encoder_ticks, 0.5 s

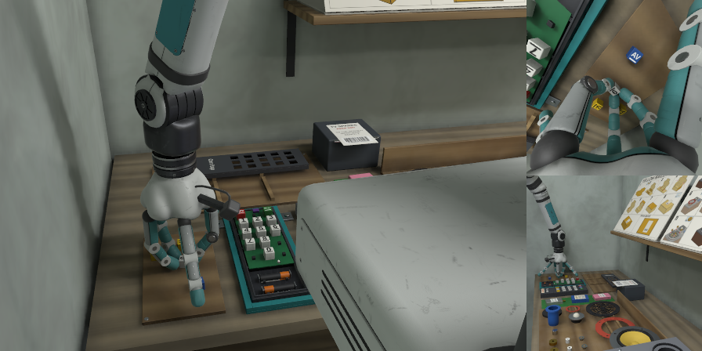R joints -34 47 106 1 26 -41, 474 287 843, 0 0 -100, 25 97 0, 15, tips 0 -15 148, 113 -37 129, 9 13 148, -9 13 148, -113 -37 129. Torso joints 762. Base. Camera -133 320 1289, 86 -23 -46, -25 -97 0
1656,2585,3256,2055,2349,1577,15,0,-15,148,113,-37,129,9,13,148,-9,13,148,-113,-37,129,762,0,0,2048

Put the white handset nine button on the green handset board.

1658,2560,3267,2055,2364,1587,0,0,-11,145,107,-34,134,8,11,146,-8,11,146,-106,-34,135,762,0,0,2048
